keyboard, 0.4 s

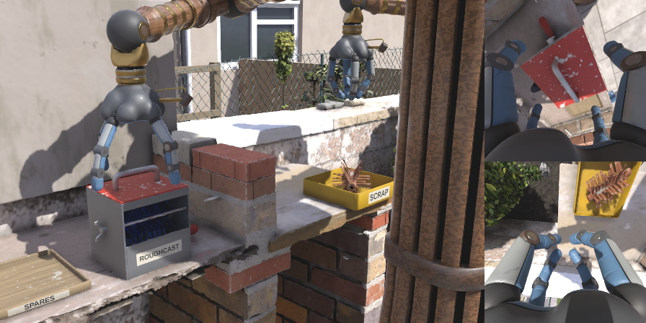R 336 209 1622, 1 100 1, -100 1 -1, 30, tips 0 -25 179, 25 0 179, 0 25 179, -25 0 179. L -224 290 1043, 0 100 0, 84 0 -54, 181, tips 0 102 179, 104 0 180, -1 -98 180, -108 1 179. Base. Camera 488, 0 25 97, 100 1 0

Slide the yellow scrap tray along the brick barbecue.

R> a54 f15 s61 e3 x1 L> d5 r41 s7 z9 thumb 0 -2 0 index -1 0 -1 middle 0 -1 0 ring 5 0 0
